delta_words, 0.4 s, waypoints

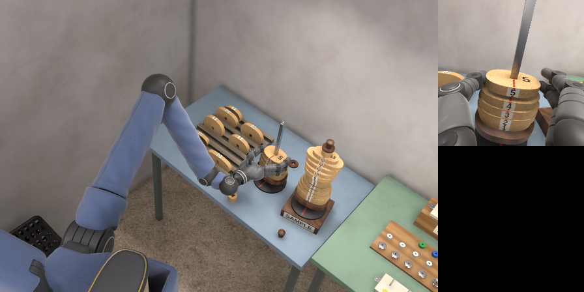R 328 1471 1339, 73 1 68, 68 -12 -73, 105, tips 0 -59 179, 15 71 178, -15 67 179. Base. Camera 1645, 5 73 68, 100 -7 0

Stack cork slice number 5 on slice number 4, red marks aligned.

R right 2 down 5 tipaway 0 close 15t500512500i500500500m500484501 B500500500
